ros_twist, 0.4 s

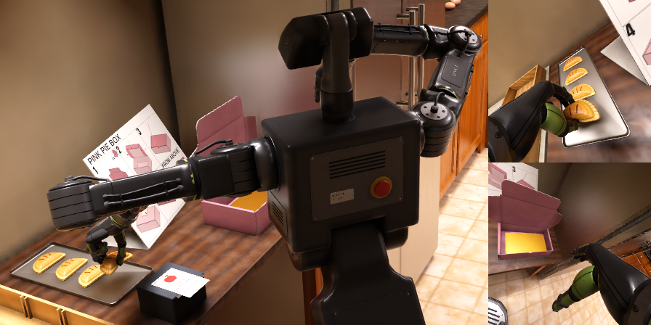R 375 -127 359, 0 0 -100, 100 0 0, 96, tips 15 -12 123, 21 106 124, 4 106 125, -13 107 122, -28 104 102. L 343 483 76, 0 2 -100, -59 -81 -2, 29, tips 15 -23 125, 24 -67 125, 7 -67 125, -10 -41 61, -21 -40 55. Base. Camera -1204 525 992, 88 -23 -41, -29 -95 -9

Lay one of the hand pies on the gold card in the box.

right_twist: {linear: {x: 0.001, y: 0.000, z: 0.000}, angular: {x: 0.00, y: 0.00, z: 0.00}}
right_gripper: {position: 0.096}
right_thumb: {thumb_x: 0.000, thumb_y: 0.000, thumb_z: 0.000}
right_index: {index_x: 0.000, index_y: 0.000, index_z: 0.000}
right_middle: {middle_x: 0.000, middle_y: 0.000, middle_z: 0.000}
right_ring: {ring_x: 0.000, ring_y: 0.000, ring_z: 0.000}
right_little: {little_x: 0.000, little_y: 0.000, little_z: 0.000}
left_twist: {linear: {x: 0.001, y: 0.000, z: 0.013}, angular: {x: 0.00, y: 0.00, z: 0.00}}
left_gripper: {position: 0.025}
left_thumb: {thumb_x: 0.000, thumb_y: 0.002, thumb_z: 0.001}
left_index: {index_x: 0.000, index_y: 0.000, index_z: 0.000}
left_middle: {middle_x: 0.000, middle_y: 0.002, middle_z: 0.001}
left_ring: {ring_x: 0.000, ring_y: 0.003, ring_z: 0.006}
left_little: {little_x: -0.001, little_y: -0.001, little_z: 0.003}
cmd_vel: {linear: {x: 0.000, y: 0.000}, angular: {z: 0.000}}
